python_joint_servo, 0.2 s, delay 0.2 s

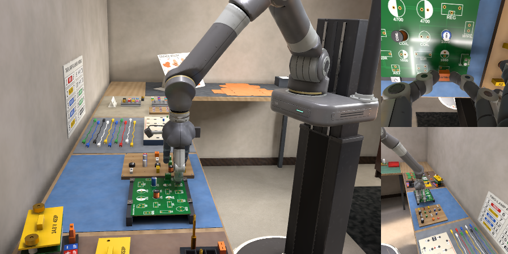R joints -24 46 -23 101 11 45 88, 608 59 58, -1 -3 -100, -34 -94 4, 17, tips 0 -21 176, 30 105 171, 0 19 178, -30 108 170. Torso joints 802. Base. Camera 1043 994 518, -43 -85 -29, -90 44 3
arm.servo_j([-0.427, 0.795, -0.395, 1.763, 0.192, 0.793, 1.531])
arm.gripper.move(0.017)
arm.move_thumb(0.000, -0.021, 0.176)
arm.move_index(0.030, 0.105, 0.171)
arm.move_middle(0.000, 0.019, 0.178)
arm.move_ring(-0.030, 0.108, 0.170)
torso.move(0.802)
base.move(0.000, 0.000, 0.000)

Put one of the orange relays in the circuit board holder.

arm.servo_j([-0.418, 0.810, -0.383, 1.758, 0.198, 0.777, 1.535])
arm.gripper.move(0.002)
arm.move_thumb(0.000, -0.017, 0.175)
arm.move_middle(0.000, 0.012, 0.176)
arm.move_ring(-0.030, 0.114, 0.166)
